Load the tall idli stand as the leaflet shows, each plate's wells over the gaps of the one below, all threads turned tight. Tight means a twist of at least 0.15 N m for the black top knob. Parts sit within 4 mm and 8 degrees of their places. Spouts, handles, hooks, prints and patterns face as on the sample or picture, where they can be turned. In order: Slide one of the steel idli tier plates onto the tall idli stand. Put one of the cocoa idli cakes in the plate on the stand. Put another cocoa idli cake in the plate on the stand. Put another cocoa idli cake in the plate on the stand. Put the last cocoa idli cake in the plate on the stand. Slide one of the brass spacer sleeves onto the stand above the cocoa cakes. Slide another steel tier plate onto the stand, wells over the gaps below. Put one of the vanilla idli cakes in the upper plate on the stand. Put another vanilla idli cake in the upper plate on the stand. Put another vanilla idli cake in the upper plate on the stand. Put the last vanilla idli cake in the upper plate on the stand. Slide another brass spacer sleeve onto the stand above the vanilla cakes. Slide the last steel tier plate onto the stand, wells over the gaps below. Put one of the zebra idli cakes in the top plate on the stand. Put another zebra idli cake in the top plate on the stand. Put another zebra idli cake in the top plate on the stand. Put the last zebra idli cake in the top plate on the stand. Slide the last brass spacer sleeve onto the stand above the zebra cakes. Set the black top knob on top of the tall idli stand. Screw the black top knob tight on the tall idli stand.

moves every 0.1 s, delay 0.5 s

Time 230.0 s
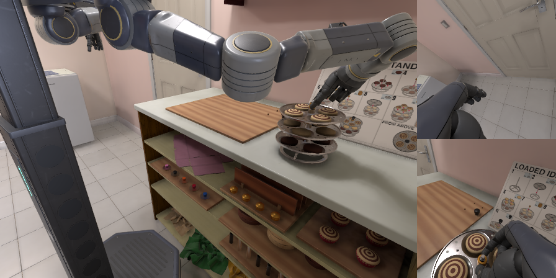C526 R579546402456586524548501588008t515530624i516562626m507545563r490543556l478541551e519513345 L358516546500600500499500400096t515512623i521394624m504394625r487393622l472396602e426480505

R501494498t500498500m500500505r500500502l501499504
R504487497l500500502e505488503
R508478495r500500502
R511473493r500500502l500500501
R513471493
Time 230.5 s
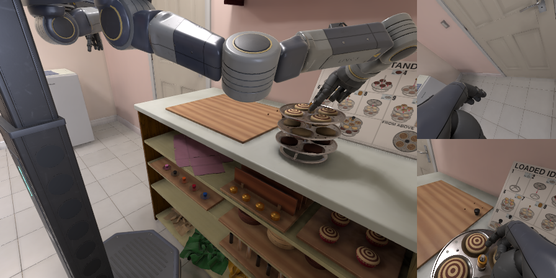C526 R579547402456586524548501588037t515511624i515583626m507543571r490541562l478540556e519513345 L358516546500600500499500400096t515512623i521394624m504394625r487393622l472396602e426480505

R512472493r500500502
R509478495m500500501
R505485496
R501492498
hold
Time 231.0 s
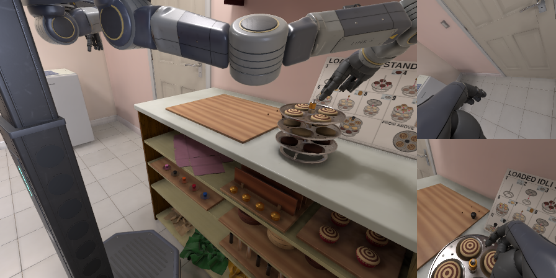C526 R584537399456586524548500588039t515509624i515584626m507544574r490540564l478539559e522507347 L358516546500600500499500400096t515512623i521394624m504394625r487393622l472396602e426480505

hold
hold
Rt500498500i500504500m499500504
Rt500491501i503511501m499505522
Rt500484500i505514500m498522541
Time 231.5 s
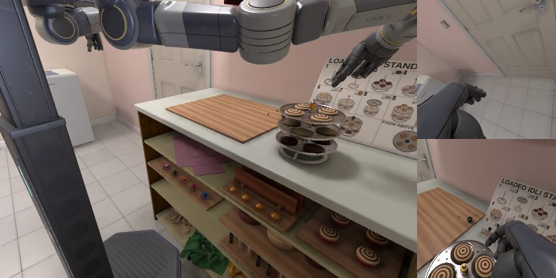C526 R588529397456586524548500588039t515509624i515584626m507544575r490540566l479539560e526499353 L358516546500600500499500400096t515512623i521394624m504394625r487393622l472396602e426480505

Rt500482499i506516498m498554543
Rt500488498i506511498m500550526
Rm503535507
Rm502517500
hold
R498499501t500504501i500496501m501495499
R495502507500500499500t500511501i500488501m500489499
